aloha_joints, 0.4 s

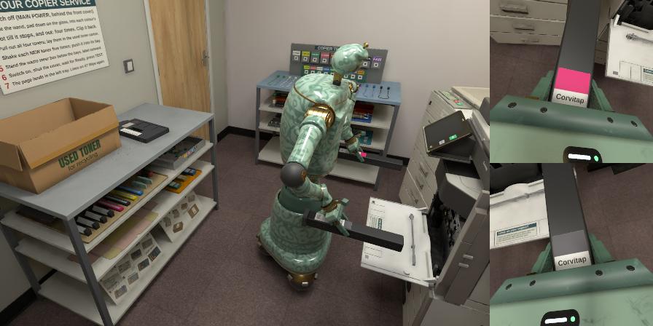R joints 9 77 -73 129 -19 -61 -58, 302 -323 688, 68 5 -73, 7 -100 0, 62. L joints 6 84 -78 129 -26 -65 -41, 259 377 693, 66 4 -75, 6 -100 0, 62. Torso joints 255. Base. Camera 366 -1445 1629, -40 77 -50, 89 46 0
[0.100, 1.470, -1.353, 2.244, -0.458, -1.129, -0.718, 0.56, 0.159, 1.338, -1.266, 2.243, -0.338, -1.065, -1.017, 0.56, 0.255, 0.000, 0.000, 0.000]

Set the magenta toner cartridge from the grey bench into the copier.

[0.276, 1.425, -1.237, 2.171, -0.210, -0.957, -0.980, 0.47, 0.396, 1.248, -1.238, 2.142, -0.069, -0.971, -1.253, 0.47, 0.254, 0.000, 0.000, 0.000]
